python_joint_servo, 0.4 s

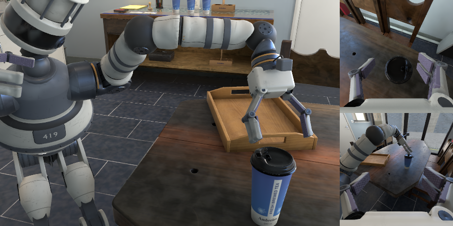R joints 149 65 107 129 129 41 1, 333 -35 358, 26 92 -30, 96 -28 -2, 120. L joints 158 -4 -68 73 92 -81 94, 597 396 227, 64 -24 -73, -34 -94 0, 101. Torso joints 307. Camera 981 -70 551, -79 42 -43, 48 88 -1
right.servo_j([2.605, 1.128, 1.860, 2.244, 2.254, 0.713, 0.015])
right.gripper.move(0.120)
left.servo_j([2.760, -0.068, -1.187, 1.280, 1.598, -1.406, 1.644])
left.gripper.move(0.101)
torso.move(0.307)

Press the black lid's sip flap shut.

right.servo_j([2.605, 1.127, 1.860, 2.243, 2.253, 0.712, 0.015])
left.servo_j([2.752, -0.045, -1.183, 1.248, 1.601, -1.395, 1.655])
left.gripper.move(0.026)
